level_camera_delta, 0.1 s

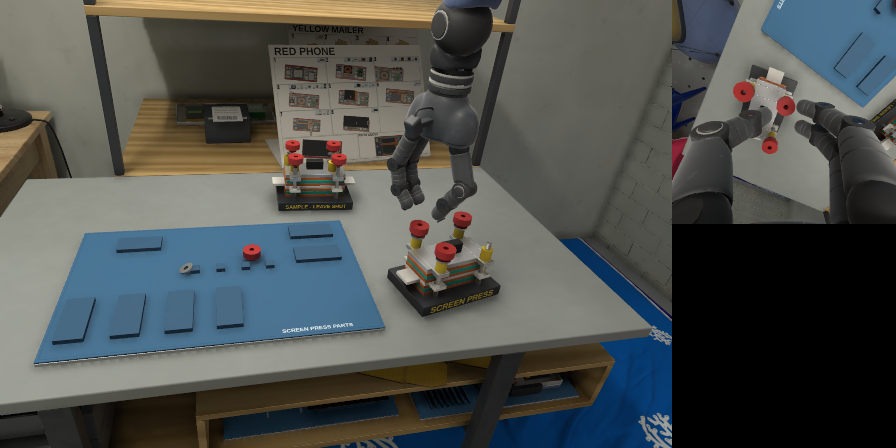R 170 360 675, 0 100 0, -68 -1 74, 31, tips 0 -27 176, 15 26 178, -15 26 178. Base. Camera 522, 4 52 85, 100 -7 0

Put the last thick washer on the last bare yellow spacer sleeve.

R500488500500500500501t500500500i500500500m500500500 B500500500
